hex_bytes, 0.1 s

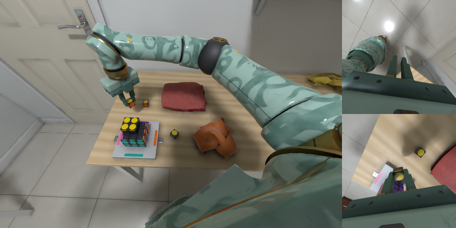R -170 333 328, -1 100 2, 68 0 74, 26. L -387 268 -27, 0 100 -1, -43 1 90, 12. Base. Head -30 52. Camera 450, 0 79 61, 100 0 0

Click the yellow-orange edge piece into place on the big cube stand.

6EE7787887FB7FD672FFF800800800800800800E42800800800800800
